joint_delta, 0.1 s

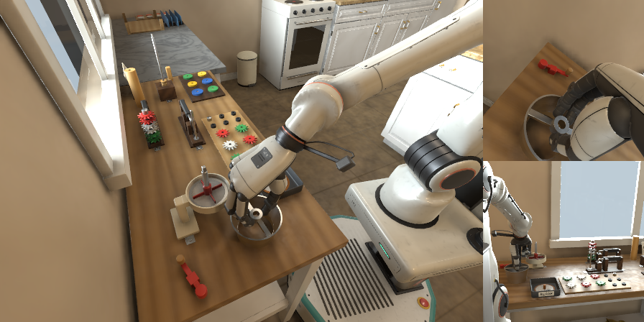R joints 7 -11 131 18 31 -47, 530 9 927, -1 0 -100, 98 22 -1, 24, tips 21 44 176, 34 89 177, 8 88 177, -14 57 87, -30 57 78. Torso joints 416. Camera 623 316 1414, -13 -71 -70, -98 19 -1

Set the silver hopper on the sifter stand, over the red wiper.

R501479478460540527485t501511497i499493498m500495498r499501497l500501498
